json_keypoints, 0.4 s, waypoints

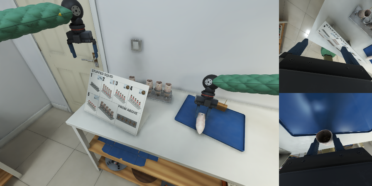R 624 -369 71, -45 16 -88, -34 -94 0, 44. L 805 297 376, 0 0 -100, 0 -100 0, 110. Base. Camera 148 -2 642, 78 0 -63, 0 -100 0
{"right": {"points": [677.6, -388.5, 176.6, 634.7, -339.0, 71.1, 613.0, -399.3, 71.1]}, "left": {"points": [804.8, 296.8, 495.7, 804.7, 232.1, 375.6, 804.8, 362.1, 375.9]}, "base": [0.0, 0.0, 0.000]}

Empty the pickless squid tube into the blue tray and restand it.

{"right": {"points": [706.1, -396.8, 136.6, 638.9, -343.8, 48.2, 620.5, -394.9, 48.3]}, "left": {"points": [805.6, 297.7, 494.7, 805.6, 232.8, 374.7, 805.6, 362.8, 374.8]}, "base": [-0.1, 0.0, -0.001]}
